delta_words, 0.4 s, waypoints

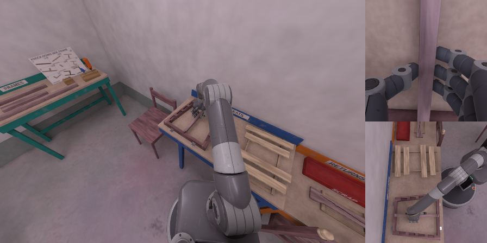R 144 797 720, 0 100 -1, -79 0 61, 18, tips 0 -22 175, 30 20 178, 0 20 177, -30 20 177. Base. Camera 853, 0 77 63, 100 0 0

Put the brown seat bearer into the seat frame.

R right 1 down 10 tipaway 2 tipleft 2 close 14t500521491i500486495m500488496r500488496 B501500501
